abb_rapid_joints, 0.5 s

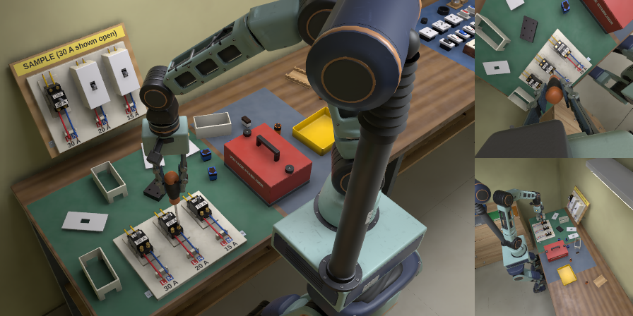R joints -45 12 0 116 0 53 77, 321 282 1018, 0 -1 -100, -54 -84 1, 32. Torso joints 365. Base. Camera -399 664 1920, 55 -44 -71, -62 -79 1
MoveAbsJ [-44.5,12.1,-0.2,115.5,-0.2,52.7,77.1], vmax, fine, tool0;
g_MoveTo 31.8;
Set_torso [365.3];
Set_base [0.0,0.0,0.0];

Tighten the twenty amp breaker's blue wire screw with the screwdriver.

MoveAbsJ [-51.4,13.1,-8.6,114.9,2.5,52.5,140.7], vmax, fine, tool0;
g_MoveTo 0.0;
